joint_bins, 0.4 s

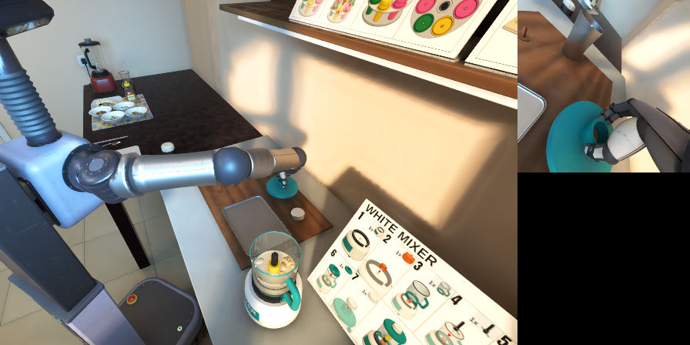R joints 110 65 37 64 -27 -43 -71, 532 -417 74, 0 -1 -100, 81 59 0, 35, tips 12 13 105, 20 60 105, 5 61 106, -8 34 51. Torso joints 755. Base. Camera -191 -677 726, 70 35 -62, 44 -90 -1

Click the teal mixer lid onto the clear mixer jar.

213 133 69 174 61 153 247 64 129 128 127 128 128 128 128 128 128 128 129 125 129 128 128 128
